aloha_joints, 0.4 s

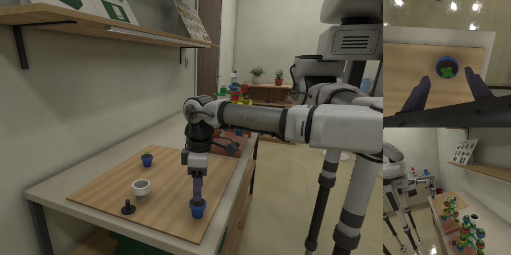R joints -110 89 93 126 93 88 147, 508 279 96, 0 0 -100, -28 96 0, 62. Torso joints 643. Base. Camera 329 758 434, 37 -88 -30, -92 -39 1
[-1.912, 1.555, 1.631, 2.207, 1.617, 1.527, 2.560, 0.56, 0.643, 0.000, 0.000, 0.000]

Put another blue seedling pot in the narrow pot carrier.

[-1.906, 1.529, 1.688, 2.198, 1.672, 1.496, 2.557, 0.56, 0.643, 0.000, 0.000, 0.000]
